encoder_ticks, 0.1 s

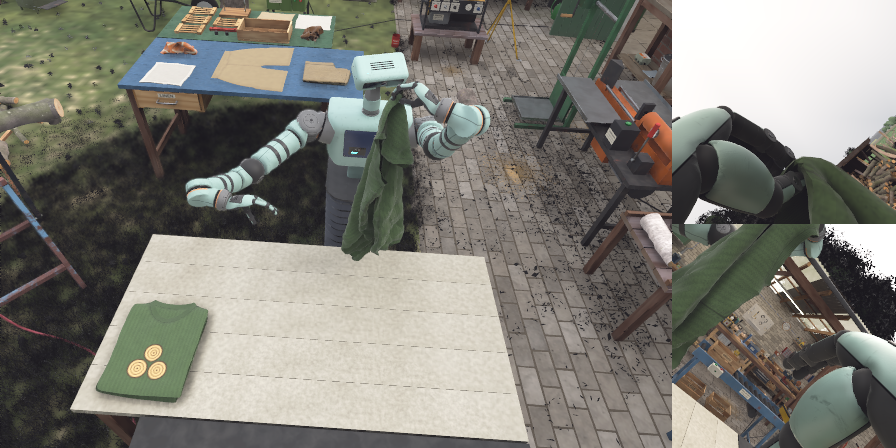R joints 65 49 4 46 162 -132 -16, 551 -324 436, 9 65 -75, 10 74 66, 81, tips 13 -11 103, 18 88 105, 3 89 106. L joints 114 17 34 37 138 -127 14, 429 39 792, -32 -80 -50, 18 46 -87, 0, tips 16 -38 102, 19 -50 106, 5 -48 104. Torso joints 311. Base. Camera 1444 -92 1372, -69 -1 -73, -6 100 4
2788,2611,2096,2574,3886,550,1867,81,13,-11,103,18,88,105,3,89,106,3347,2246,2434,2464,3624,607,2206,0,16,-38,102,19,-50,106,5,-48,104,311,0,0,2048

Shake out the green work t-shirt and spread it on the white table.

2789,2611,2096,2573,3886,550,1866,81,12,-10,104,18,89,104,3,89,106,3328,2226,2427,2528,3623,625,2233,0,19,-69,81,16,-23,91,4,-37,98,311,0,0,2048
